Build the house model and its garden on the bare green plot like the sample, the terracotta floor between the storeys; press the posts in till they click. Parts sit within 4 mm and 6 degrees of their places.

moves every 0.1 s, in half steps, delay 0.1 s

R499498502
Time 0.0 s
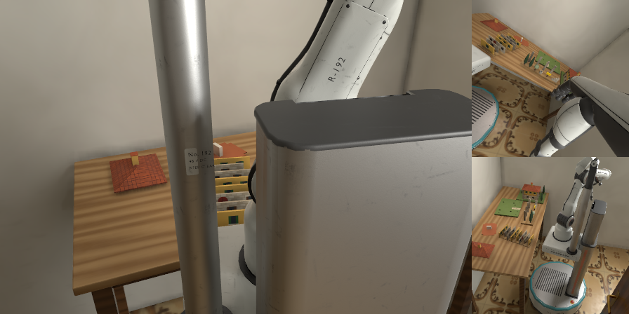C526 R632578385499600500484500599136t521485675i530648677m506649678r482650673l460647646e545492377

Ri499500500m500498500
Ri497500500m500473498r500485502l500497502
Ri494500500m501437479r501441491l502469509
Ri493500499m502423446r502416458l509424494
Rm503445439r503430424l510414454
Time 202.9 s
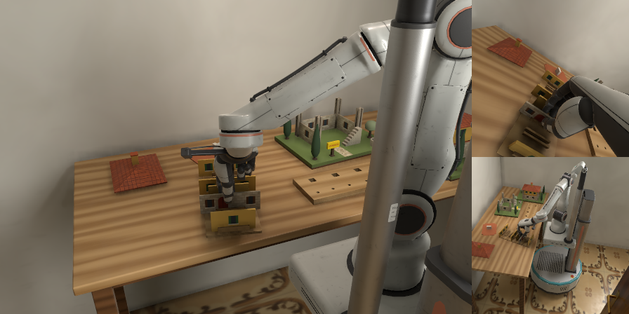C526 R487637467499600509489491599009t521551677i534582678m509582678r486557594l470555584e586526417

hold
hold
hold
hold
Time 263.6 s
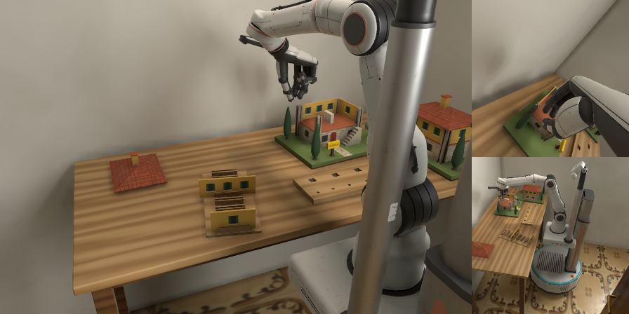C526 R540605566509599507575488565009t521551676i534582678m509582678r486557594l470555585e562531446

R420508427499482502500
R424508426499482502500
R428510421497482503500
R429510417497482503500
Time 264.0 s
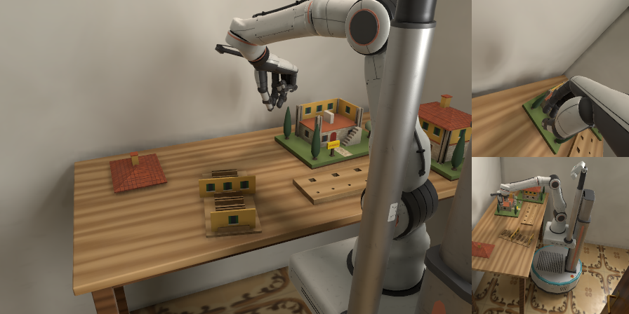C526 R521607551508599508565488575009t521551676i534582678m509582678r486557594l470555585e562529437

R433510415497480503500
R438508413497480503500
R443508410499480502500
R444510406499480502500
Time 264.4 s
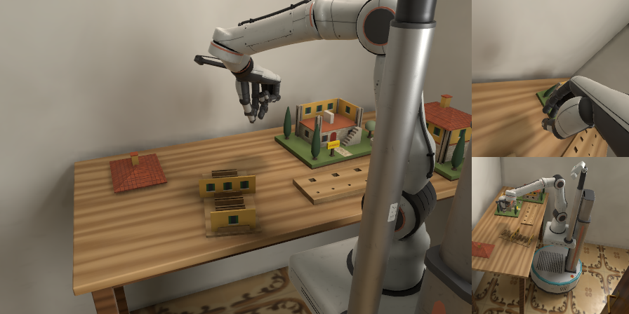C526 R506610532506599509553489584009t521551676i534582678m509582678r486557594l470555585e565527429

R450512406496480502500
R454510404496480502500
R458510399496478502500
R462510398496478502500
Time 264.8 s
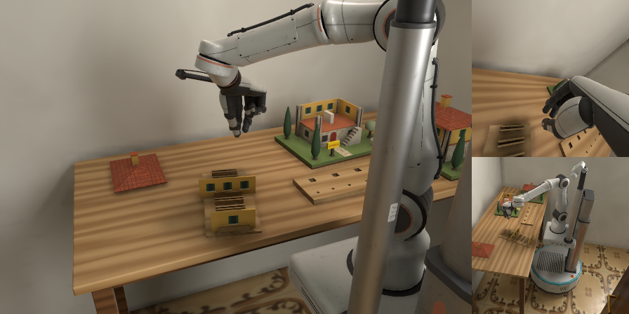C526 R494612511505599510540489591009t521551676i534582678m509582678r486557594l470555585e570526423

R467512394496476502500
R473512397497476500500
R479512394499476502500
R484512393496476502500
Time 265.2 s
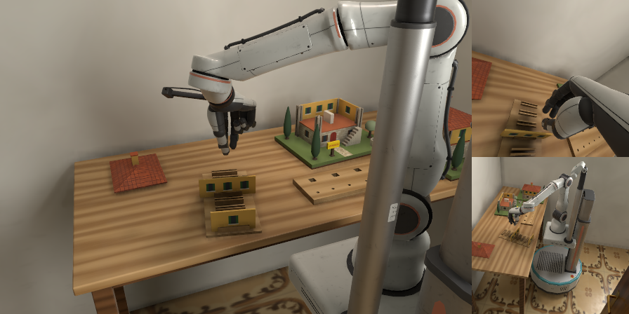C526 R486615488503599511523489597009t521551676i534582678m509582678r486557594l470555585e576525419

R490512393496476502500
R496514393496474502500
R502520395494474500500
R506530405496476499500
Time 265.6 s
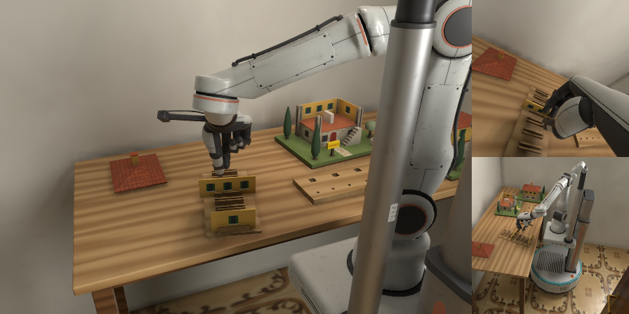C526 R483618465500599511505489599009t521551676i534582678m509582678r486557594l470555585e585526418

R507542429497482500500
R507548456496488502500
R504542480494494500500
R502528494
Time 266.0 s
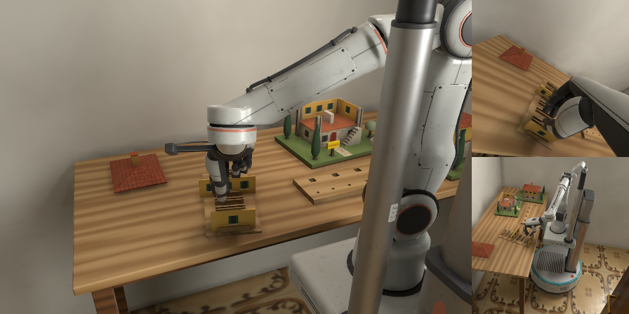C526 R484626448499599511491489599010t521551677i534582678m509582678r486557594l470555585e588526420

R501518498
R501508498
R503504500
hold
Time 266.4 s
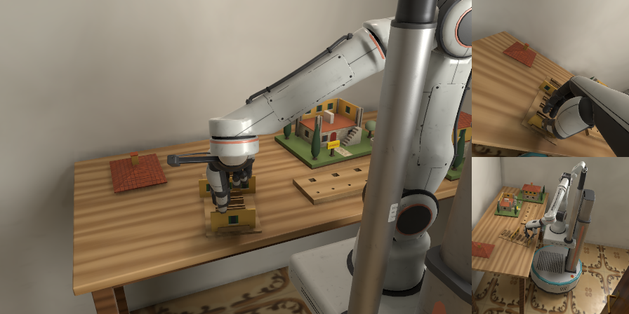C526 R484631447499600509490491599010t521551676i534582678m509582678r486557594l470555585e586526420

hold
hold
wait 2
R502500504
hold
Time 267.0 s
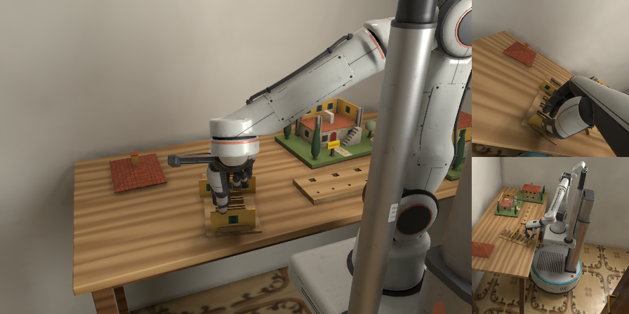C526 R484631447499600509490491599010t521551677i534582678m509582678r486557594l470555585e586526420

hold
hold
R504514501500498500500
R504528501
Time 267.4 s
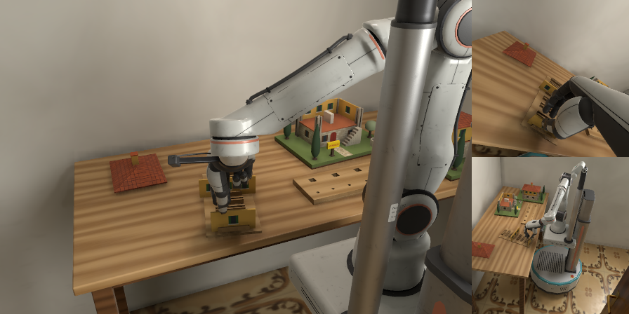C526 R484632447499600509490491599009t521551676i534582678m509582678r486557594l470555585e586526420

R503528503
R502520501
R502510501
hold
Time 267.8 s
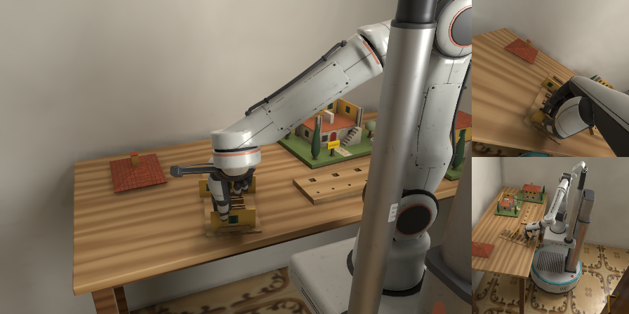C526 R485638447499600509489491599010t521551677i534582678m509582678r486557594l470555585e584526419

hold
hold
Rt500505500i500495500m500495500
hold
Rt500505500i500495500m500495500
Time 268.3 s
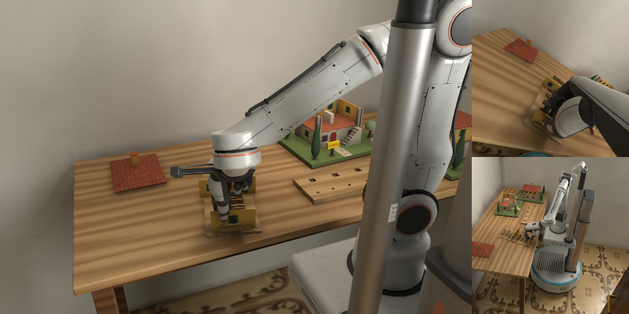C526 R484638448499600509489491599005t521553677i534579678m509579678r486557594l470555585e584526419

Rt500501500i499497500m500499500
Rt500506498i499497499m500498499r500500499l500500499
Rt501512496i498495498m500495497r500500496l500500496
Rt502516494i498494497m500493496l501500496
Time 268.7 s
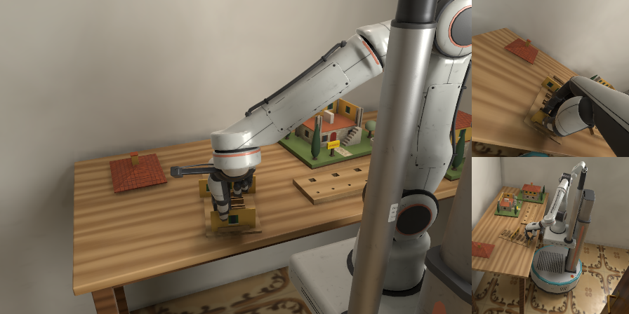C526 R484637448499600509489491599002t521554677i534577678m509578678r486557594l470555584e584526419

Rt502514495r500500496l501501496
R502492501t501515495i499492497m499493497r500500496l501501496
R502480501r500500496
R502466501r500501496l500501497
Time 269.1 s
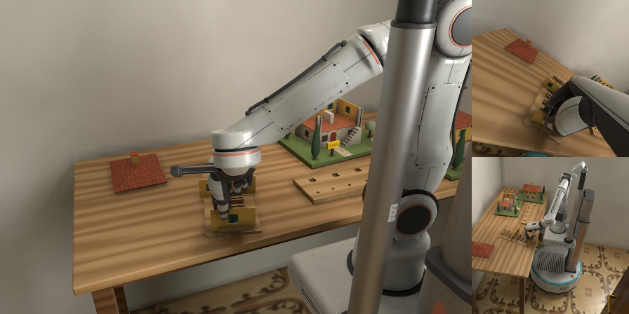C526 R484637448499600509489491599000t521556676i534577678m509577678r486557588l470556579e584526419

R502456501r499501496l500501497
R501442514500504500500
R499426534500510500500r499501496l500501497
R498424560500518500500
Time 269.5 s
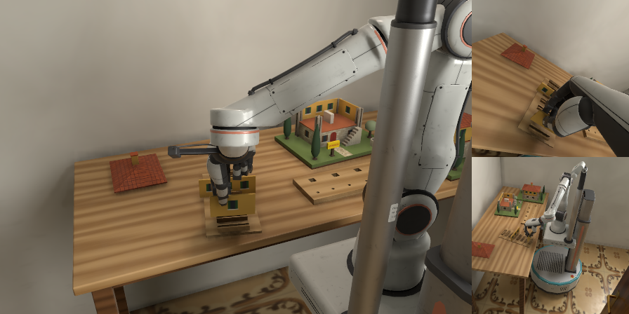C526 R484625450499600509491491599000t521556676i534577678m509577678r486558584l470557575e589526420

R500438585500524500500
R505458600500528497500i498493498r500502498l500501498
R508470606500530497500
R513474610501532498500
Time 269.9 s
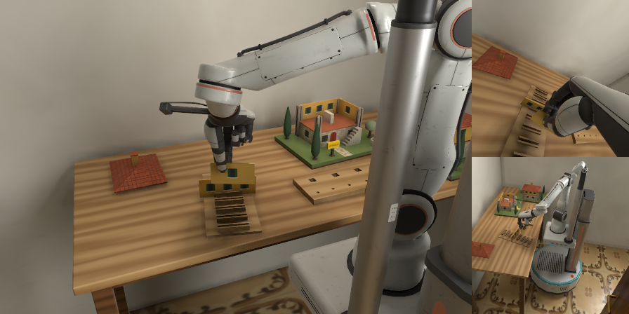C526 R485613468501600507510493599000t521556676i534577678m509577678r486559580l469559572e587526418

R520476608503530500500r500502499
R526476607503530500500
R530478606503530500500
R534478607501528498500
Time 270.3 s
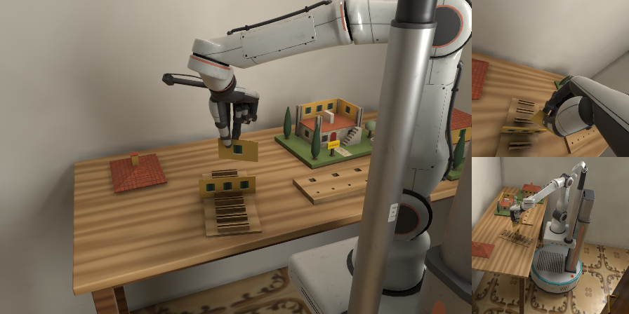C526 R489608492503600506532494595000t521556676i534577678m509577678r486561579l469559572e578525418

R538478605501526498500
R545478603503526500500
R548480600503528500500
R552480599501526498500
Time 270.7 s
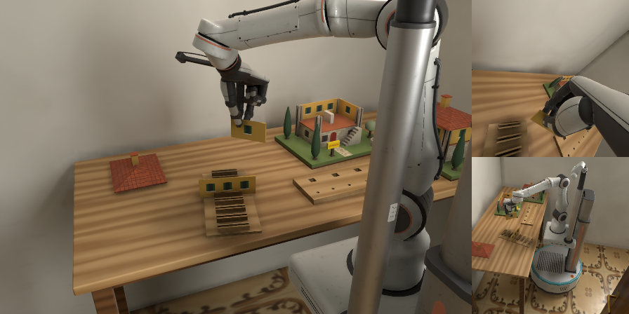C526 R498603514504600504550494586000t521556676i534577678m509577678r486561579l469559572e570526423

R556480597503526497500
R561478594503526497500
R564480591501524498500
R567482588503524500500
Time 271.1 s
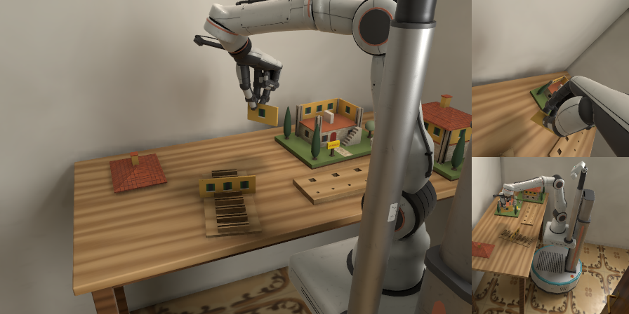C526 R510598535505600502566495575000t521556676i534577678m509577678r486561579l469559572e563528432

R571482586503524500500
R575480581501524498500
R579480580501524498500
R580482575501522498500
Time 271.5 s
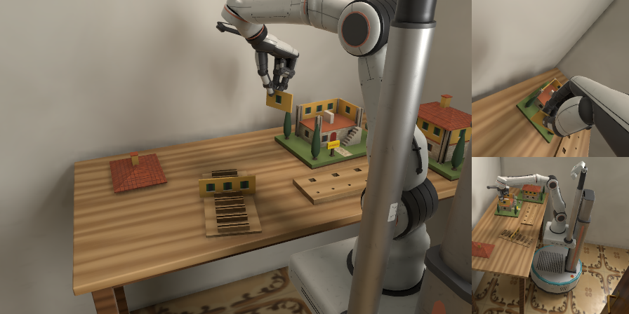C526 R526594554506600501579495562000t521556676i534577678m509577678r486561579l469559572e560530442

R581482571501522498500
R585490567501522498500
R586504562500522500500
R573522550500518500500
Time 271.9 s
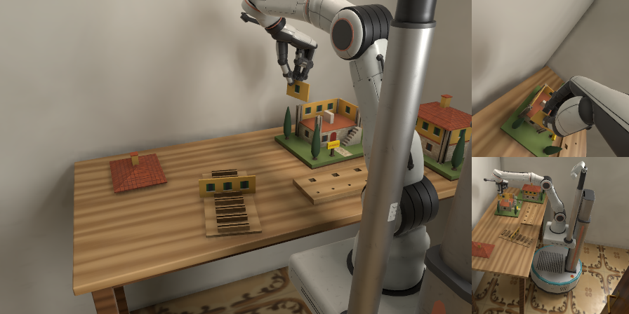C526 R544592569506600499588495547000t521556676i534577678m509577678r486561579l469559572e559535455

R547542531501510498500
R524546513504504498500
R509536502
R501518498501500498500
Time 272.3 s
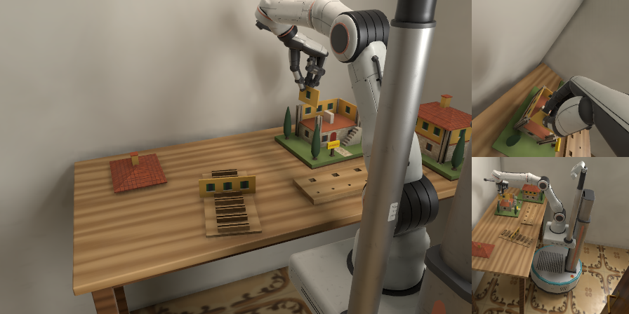C526 R553601576505600499591496541000t521556676i534577678m509577678r486561579l469559572e560539462

R497506497
hold
hold
hold
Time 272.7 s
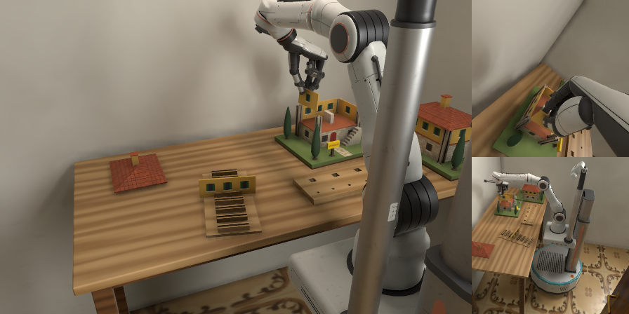C526 R553602576506600499591495541000t521556676i534577678m509577678r486561579l469559572e560539462

hold
hold
R501498496
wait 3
Rt502514495l501499502
hold
Rl501499502
Rl501499502
hold
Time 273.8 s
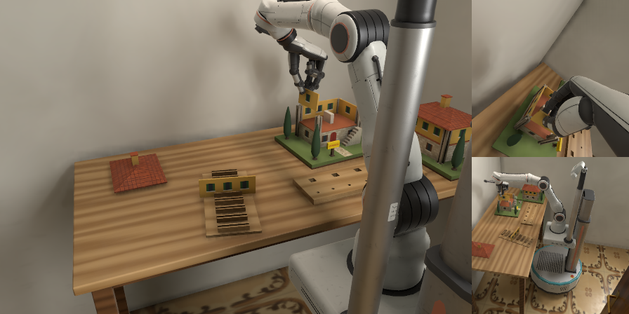C526 R552602575506600499591495541000t521555676i534577678m509577678r486561580l469557574e560538462

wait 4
R501498498501500498500
R500500497502500494500
R501500496502502494500
R501502496502502494500
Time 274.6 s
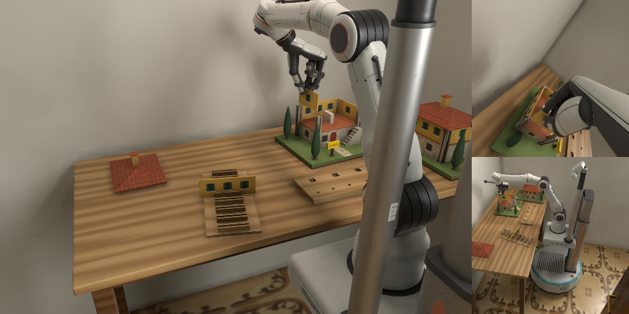C526 R552602575508600500591492541000t521555676i534577678m509577678r486561580l469557574e560538461

R501504496502500494500
R501506496502500494500
R503508497
R501508498501500498500
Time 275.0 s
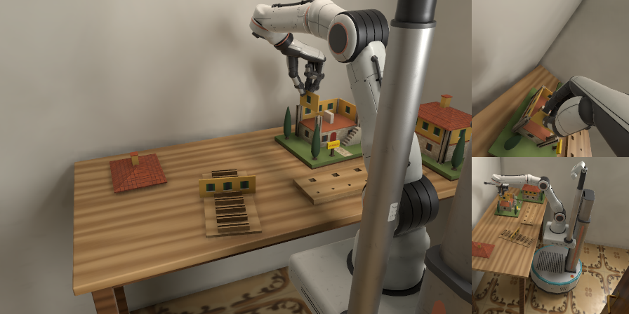C526 R553604575512599502591488540000t521555676i534577678m509577678r486561580l469557574e559538461

R501508498
R501506498
R501506498
R501504498
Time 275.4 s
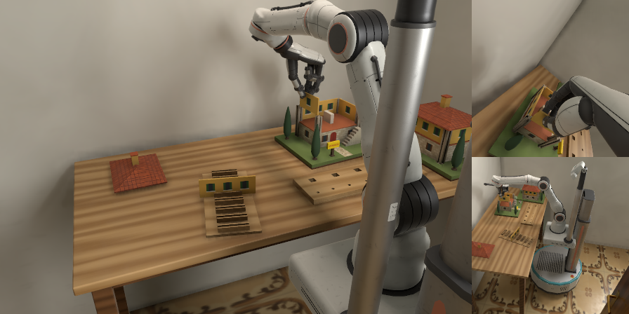C526 R553606575513599502591487540000t521555676i534577678m509577678r486561580l469557574e559538461

R501504498
R501504498503502500500
R503504497
R503502497502500501500
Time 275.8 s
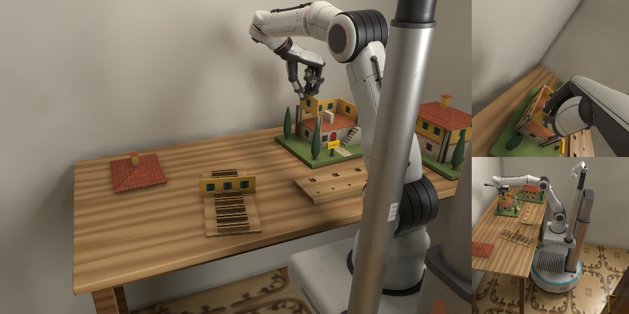C526 R553607575513599503591487539000t521555676i534576678m509577678r486561580l469557574e559538461

hold
hold
hold
R501508496502500501500
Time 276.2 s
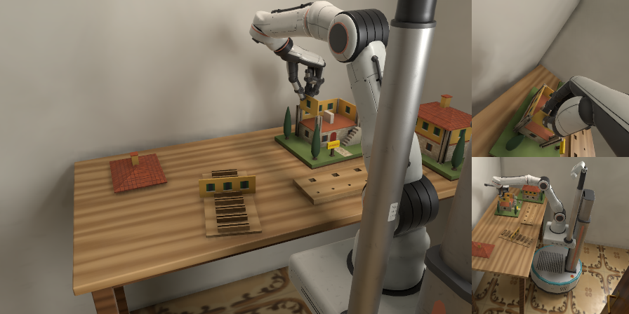C526 R553607575512599504591487539000t521555676i534576678m509577678r486561580l469557574e559538460

R502518494504498501500
R503526497
R503532497502500501500
R501536498
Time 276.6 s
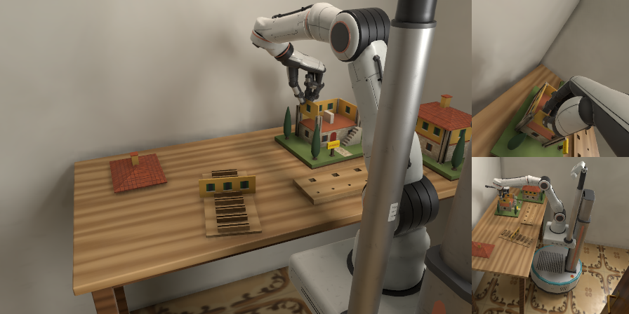C526 R553612574512599506591487540000t521555676i534576678m509577678r486561580l469557574e559537459

R501532498
R501524498
R501514498
R501506498
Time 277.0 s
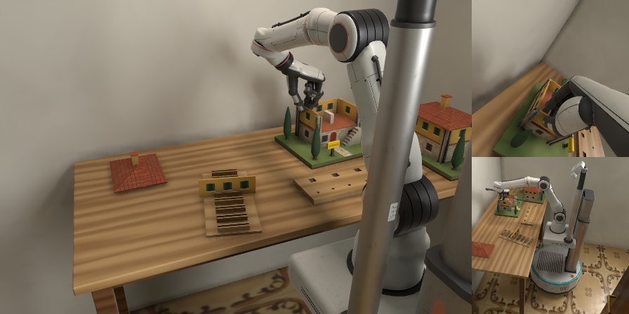C526 R553619575511599506591487539000t521555676i534576678m509577678r486561580l469557574e559538460

R501504498
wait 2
Rt501511496i499495498m500495497l500499501
Rt500504499i500498499m500498499
Rt500499500i500501500m500501500l500501500
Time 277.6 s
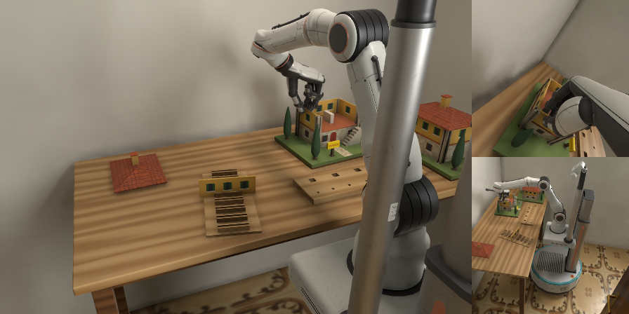C526 R553620575511599506591487539000t521555676i534576678m509577678r486561580l469557574e559538461

Rt500499500i500502500m500501500l501501500
Rt500498500i500502500m500502500
Rt500498500i500502500m500503500
Rt500498500i500502500
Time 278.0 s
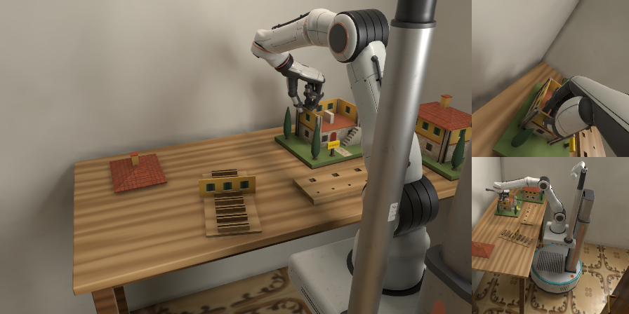C526 R553620575511599506591487539005t521553676i534579678m509579678r486562580l469557574e559538461

Ri500503500m500502500r500499502l500499502
Rr500497505l501498504
Rm500501500r500495507l501498507
Rr500498508
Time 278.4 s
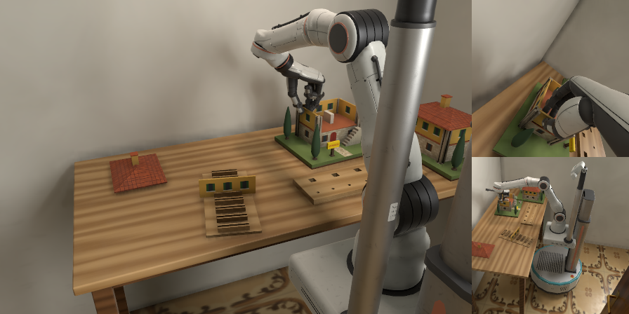C526 R553620575511599506591487539009t521551676i534582678m509581678r486559583l469556577e559538461

Rl501500505
R501496498r500500506
R503478497r500500503l501500502
R500458494r500500503
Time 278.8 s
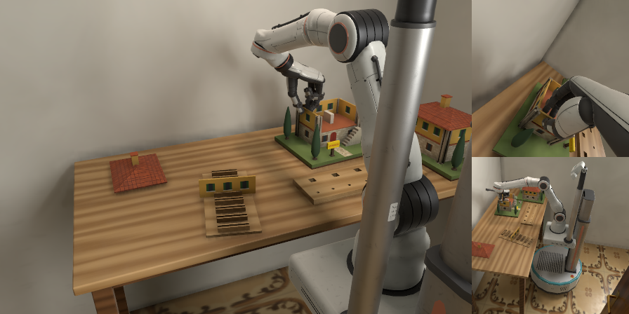C526 R553619574511599505591487539009t521551676i534582678m509582678r486557591l470555583e559538461

R488438487500494500500r500500502l500500501
R471432475500488500500
R450448454500480500500
R429476435500470500500
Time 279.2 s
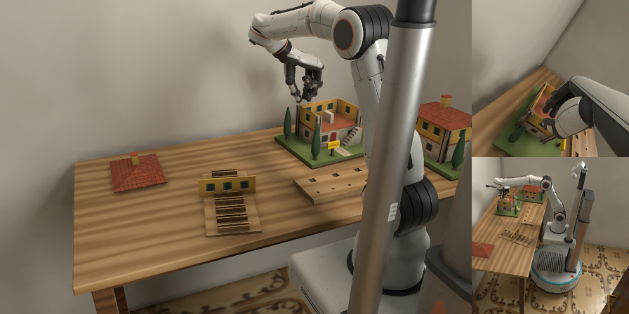C526 R549607571511599507588487545009t521551676i534582678m509582678r486557594l470555584e560535456

R421498426499466502500
R424508423499466502500
R425512421499464502500
R425514419497464503500
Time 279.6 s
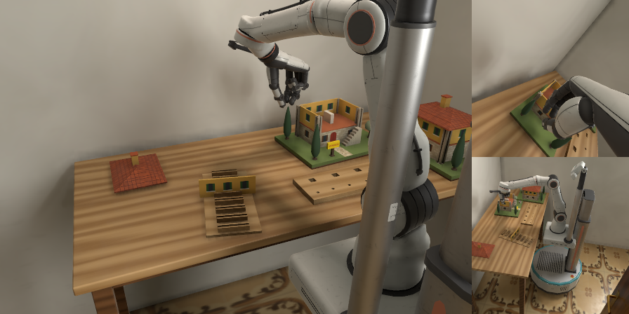C526 R532606555510599509574487566009t521551676i534582678m509582678r486557594l470555585e562530441

R428514416497466503500
R432512417499466502500
R433512415497464503500
R436512412497464503500
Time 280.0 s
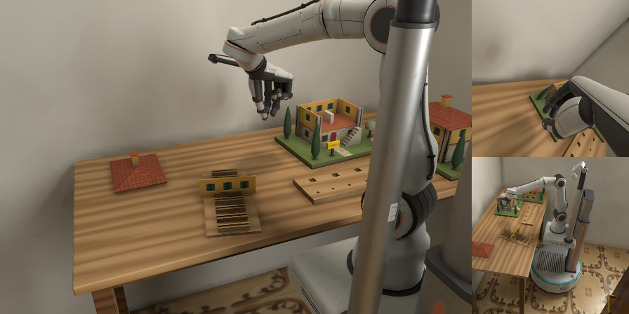C526 R515610537507599511554487583009t521551676i534582678m509582678r486557594l470555585e567527429

R439512412496466502500
R440514410496464502500
R442514409496464502500
R446514410497464503500
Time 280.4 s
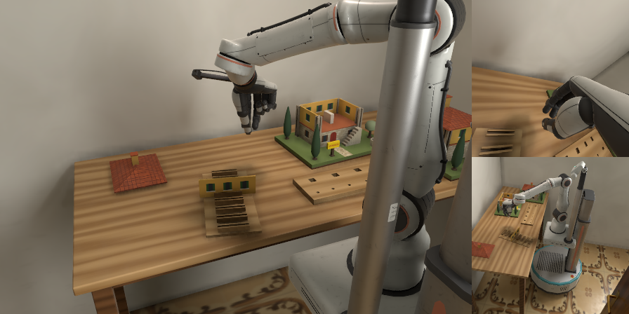C526 R501613517504599511529488595009t521551676i534582678m509582678r486557594l470555585e575525420

R447516406497462503500
R453520408496464502500
R458534415496466502500
R464548429496472502500
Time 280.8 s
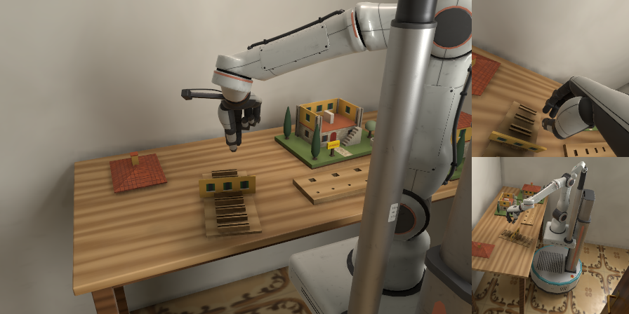C526 R490617497501599511502489599009t521551676i534582678m509582678r486557594l470555585e583526416

R477554451495482503500
R488550474496490502500
R498536490496494502500
R500522497
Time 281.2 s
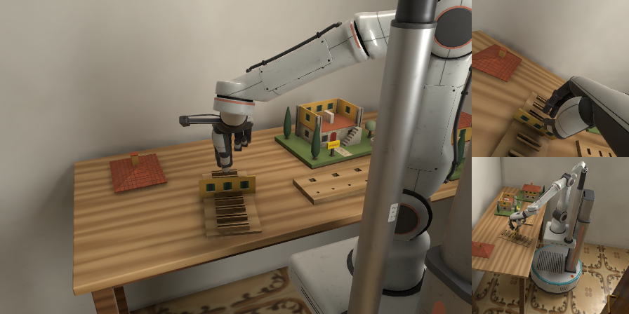C526 R485628487500600510490490599009t521551676i534582678m509582678r486557594l470555585e583526417

R503512500499500502500
R503508500
hold
hold
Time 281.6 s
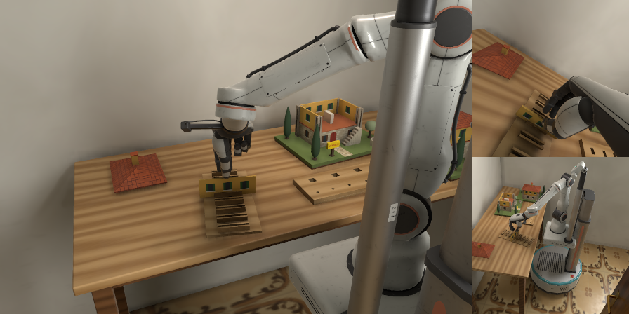C526 R485631487499600509489491599009t521551676i534582678m509582678r486557594l470555585e582526417

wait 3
R502500501
hold
hold
R502498501
hold
R502502501
R500514500
R498526499
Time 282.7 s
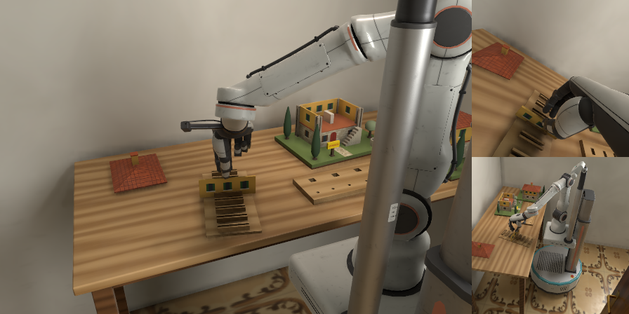C526 R485631487499600509489491599009t521551676i534582678m509582678r486557594l470555585e582526417

R500528500
R502522501
R503512500
hold
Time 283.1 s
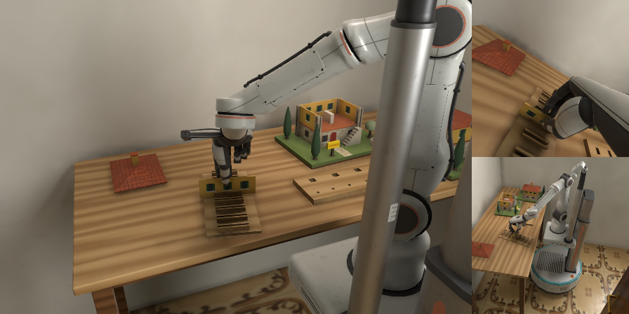C526 R484637487499600509489491599009t521551676i534582678m509582678r486557594l470555585e579525418

hold
hold
Rt500502500i500497500m500497500
Rt500504500i500494500m500495500
hold
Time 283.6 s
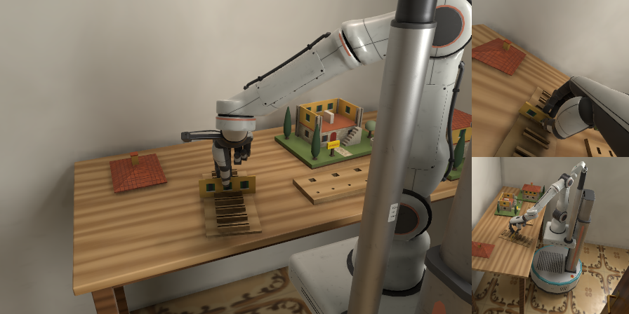C526 R484637487499600509489491599009t521552676i534582678m509582678r486557594l470555585e578525418

Rt500504500i500494500m500495500
Rt500501500i500498500m500499500
Rt501506498i499496498m500498498r500500498l501501499
Rt502513496i498495497m499496497r500500496l501501496
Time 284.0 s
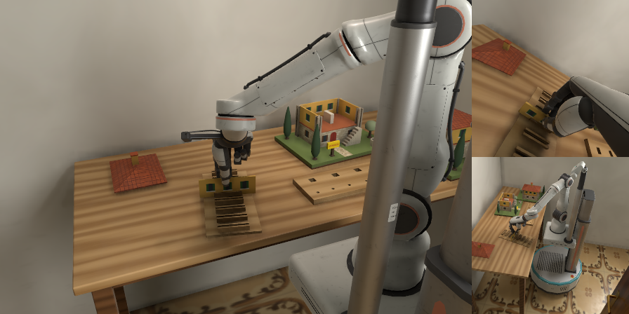C526 R484637487499600509489491599002t521553677i534576679m509577678r486557594l470555585e579525418

Rt502516495i498493497m499494497r500500496
Rt502514495r500500496l501501496
R500486500i498492497m500493497r500500496l501501496
R502474501r499500496
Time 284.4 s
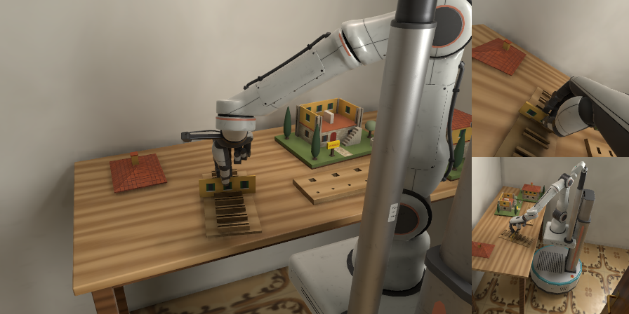C526 R484637487499600509489491599000t521556676i534577678m509577678r486557589l470556580e578525418

R502462501r499501496l500501497
R503456505r500501496l500501497
R506436521
R510424540500498500500r500501496l500501497
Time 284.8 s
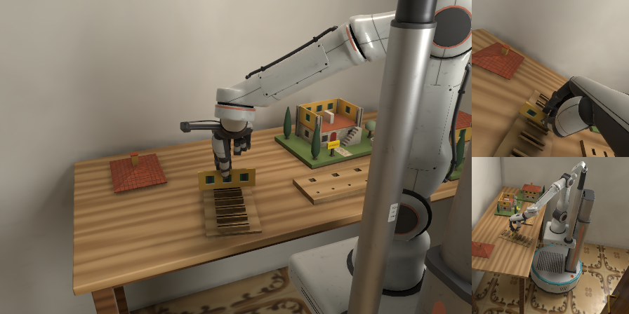C526 R484630488499600509489491599000t521555676i534576678m509577677r486558584l470558576e582526417

R516430564500494500500
R525446583498494499500
R535460594498494499500r499502498l500501499
R542468595500492500500
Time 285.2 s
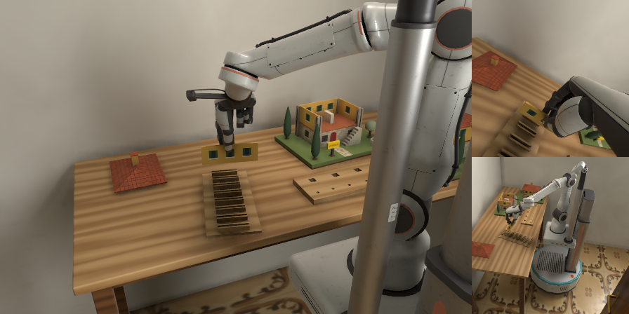C526 R488616501499600508486492599000t521555676i534576678m509577677r486559581l469559573e585526414

R547472592502492501500
R554474590503494500500
R561474585503494500500
R565474581503494500500
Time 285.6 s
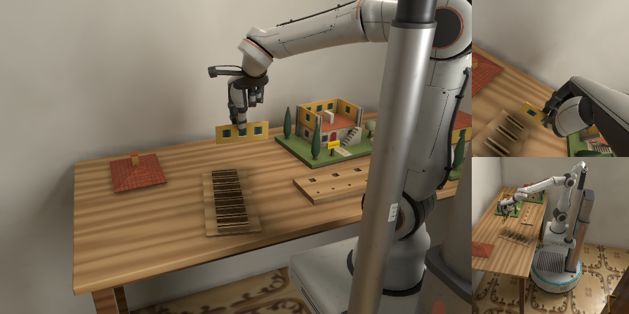C526 R498609521499600506480494598000t521555676i534576678m509577677r486560579l469560573e581526414

R572476579503494500500
R576476574501494498500
R581476568501494498500
R584476562501494498500
